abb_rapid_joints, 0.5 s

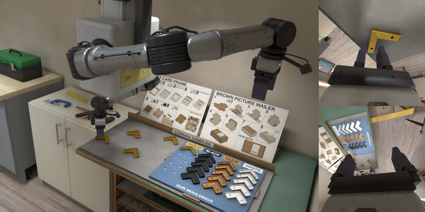R joints 108 14 -93 73 -73 97 -121, 584 -35 589, 0 0 -100, 0 -100 0, 94. L joints -29 34 -100 105 -35 -78 153, -238 127 54, 0 0 -100, 71 -71 0, 28. Torso joints 622. Base. Camera 732 -906 902, -46 78 -43, 84 53 7
T_ROB_R: MoveAbsJ [108.4,14.3,-93.2,72.9,-73.3,96.5,-120.9], vmax, fine, tool0;
T_ROB_R: g_MoveTo 94.0;
T_ROB_L: MoveAbsJ [-29.3,34.3,-99.7,105.1,-35.2,-78.4,152.8], vmax, fine, tool0;
T_ROB_L: g_MoveTo 28.2;
Set_torso [622.3];
Set_base [0.0,0.0,0.0];

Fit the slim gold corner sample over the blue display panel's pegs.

T_ROB_L: MoveAbsJ [-28.5,33.0,-98.4,100.4,-34.2,-74.7,153.6], vmax, fine, tool0;
